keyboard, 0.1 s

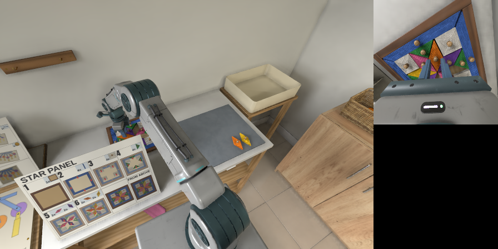R -347 751 601, 0 100 0, -7 0 100, 24. Base. Camera 798, 0 75 66, 100 0 0

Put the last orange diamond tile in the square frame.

> d20 r6 s2 e2
